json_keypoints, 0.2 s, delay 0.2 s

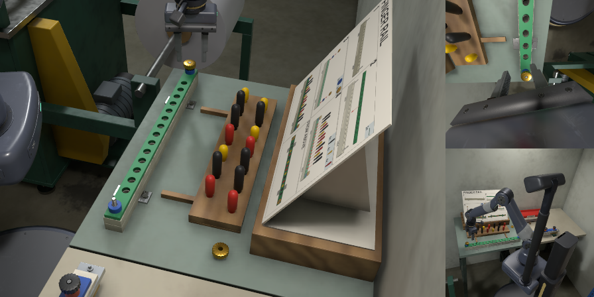R 509 198 115, 1 0 -100, -99 15 -1, 45. Base. Camera 389 -804 745, 15 72 -67, 99 -16 4
{"arm": {"points": [507.7, 198.0, 234.6, 541.3, 193.3, 115.1, 477.3, 203.1, 114.2]}, "base": [0.0, 0.0, 0.000]}

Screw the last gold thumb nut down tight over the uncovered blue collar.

{"arm": {"points": [508.7, 114.0, 233.9, 541.8, 118.7, 114.2, 477.8, 108.9, 113.6]}, "base": [-0.2, 0.0, 0.000]}
